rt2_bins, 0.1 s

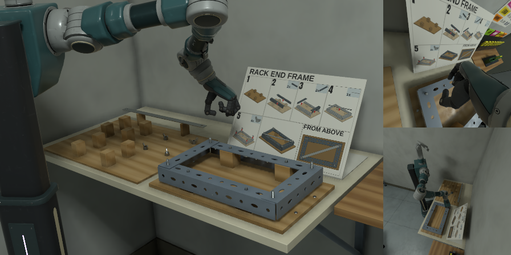R 282 -482 147, 1 15 -99, 17 -97 -15, 16, tips 17 24 105, 17 68 106, 6 44 72, -10 40 64, -22 39 58. Base. Camera -1122 -646 633, 92 17 -34, 15 -99 -7

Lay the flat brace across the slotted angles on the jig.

0 145 142 128 126 127 140 199 128 128 128 128 128 128 128 128 128 128 128 128 128 128 128 128 128 128
